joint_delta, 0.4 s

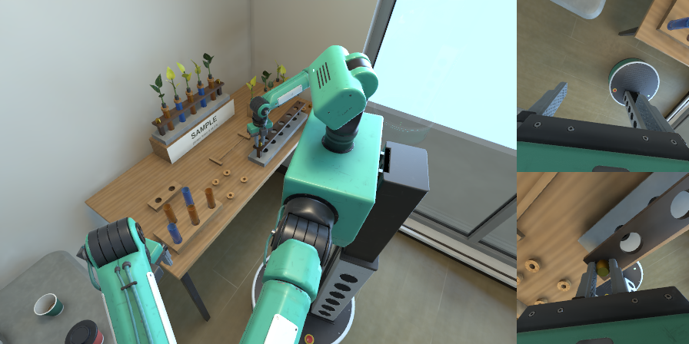R joints 77 79 -96 130 -105 76 -85, 396 -364 969, 1 0 -100, -68 -74 -1, 20. L joints 5 91 20 128 107 -108 41, 365 433 1222, 0 0 -100, 0 -100 0, 110. Torso joints 731. Base. Camera 66 548 1852, 23 -62 -75, -94 -35 0

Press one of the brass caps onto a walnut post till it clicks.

R491497496495491491501480 L498504499500501504500500 B500500500
